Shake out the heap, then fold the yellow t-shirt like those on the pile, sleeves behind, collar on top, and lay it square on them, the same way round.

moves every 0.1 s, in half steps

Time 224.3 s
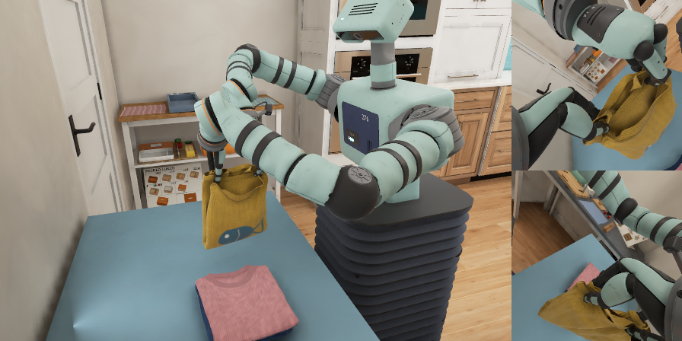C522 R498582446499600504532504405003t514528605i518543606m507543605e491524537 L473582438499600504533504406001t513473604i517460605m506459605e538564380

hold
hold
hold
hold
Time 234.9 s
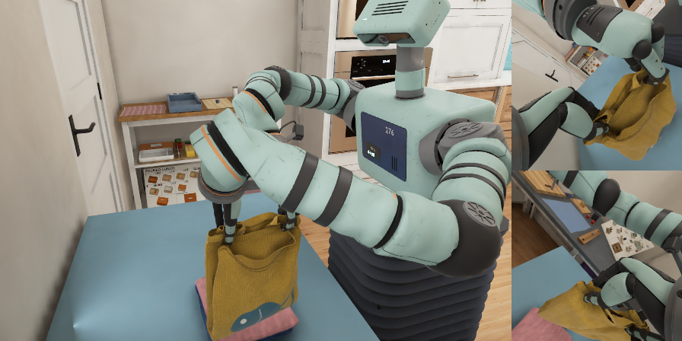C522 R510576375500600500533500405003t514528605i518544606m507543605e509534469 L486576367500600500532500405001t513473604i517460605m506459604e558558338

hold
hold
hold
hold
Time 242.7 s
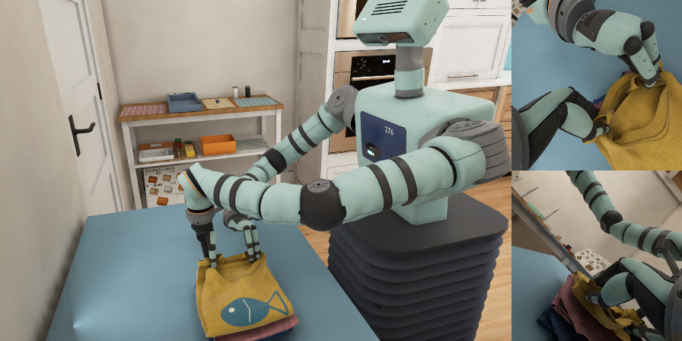C522 R495628422523569432523428435002t513530605i518545606m503544606e513607529 L471628413521577439525436428001t513473604i517460605m505460604e528573385

R503500500t503530486 L503500500t503471487m499507496
R503504500t502521491i498486494m501495496e506510492 L503504500t502478492i499511495m498502498
Rt500504497i500503499m501506499e506510492 Lt500494498i500494500m498490500
Rt500491500i501507499m501513500 Lt500506500i501483500m499483501
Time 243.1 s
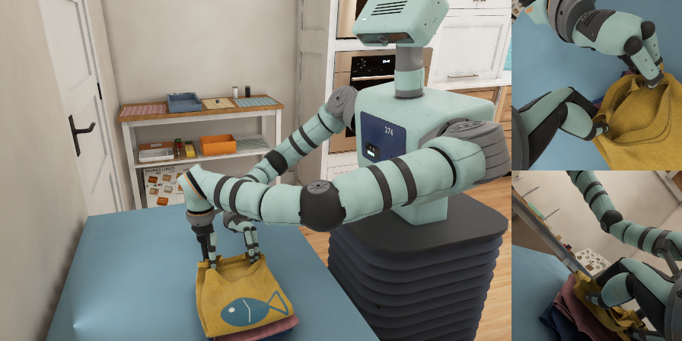C522 R495629422523569432523428435005t512531604i516548606m503548605e514609528 L471629413521577439525436428004t513471604i517456605m504454604e528573385

R503498500503500500500t500489500i503513499m500512499 Lt500509500i502483500m499486501
R503498500504500501500t500488501i502513499m500510500e499500496 L503496500i501486500m499490501
R501496504506500503500t500495500i500507500m500504500e497498500 L501496501501500501500i500494500
R500494506508500503500e491490503 L500494506504500501500t500501500i500499500m500498500
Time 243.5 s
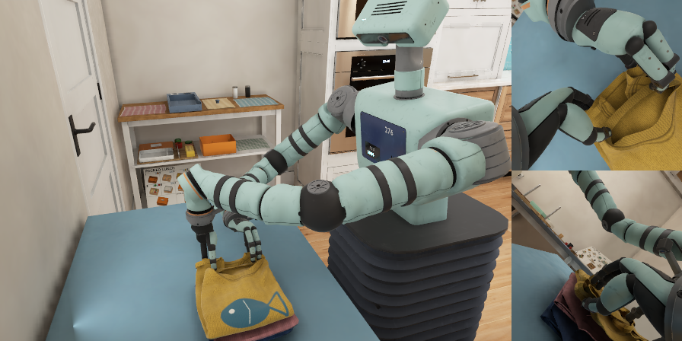C522 R495629422523571434523430433027t512519605i518560605m503559605e513608529 L471629414521577439525436427027t513480604i518440605m503442605e528573385

R499494507508500503500i499499500 L500494508507500501500
R500494508508500503500i500499500 L500494508508500503500i500501500
R498492510510500504500 L500494508508500503500
R497492511513500504500 L498494513508500503500
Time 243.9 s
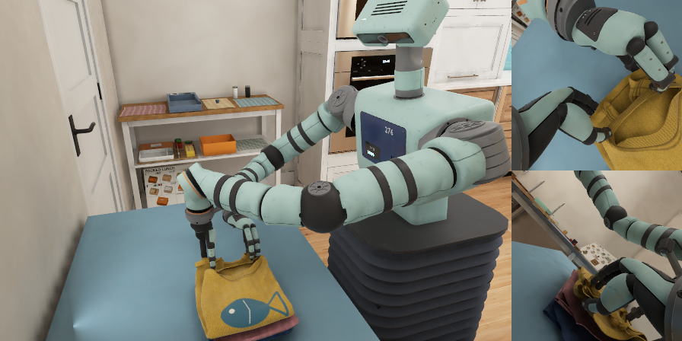C522 R494628424521576439525435428027t513519604i518559605m504559605e511605531 L470628416519581444526441424027t513480604i518441605m503441605e528573384

R497494514516500504500 L498494516510500504500
R497496514517500506500 L497494514511500506500
R496496516517500506500 L497496514514500506500
R497496517517500506500 L498496516517500506500
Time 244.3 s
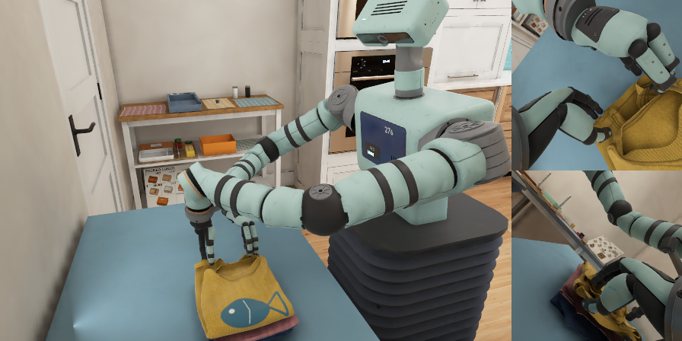C522 R493628429517585450527447420027t513519604i518559605m504559605e507598534 L469628420516587453528450418026t513480604i518441605m503441605e528574384

R497494517518500507500 L497496517517500506500
R496492516520500509500 L497494517517500506500
R496490516523500509500 L497490514521500507500
R497486514523498509500 L497486511521500507500
